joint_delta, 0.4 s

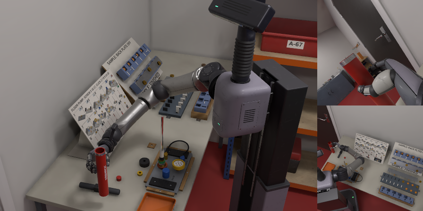R joints 50 47 105 77 9 -32 -39, 565 -46 202, -8 100 -4, 100 8 0, 33, tips 13 12 105, 18 57 105, 3 58 105, -10 58 103. Torso joints 828. Base. Camera 662 1024 1126, -25 -81 -53, -96 29 0

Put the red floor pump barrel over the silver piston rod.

R504504499507500504503485t499509499i500497500m500496499r500499500 B500500500
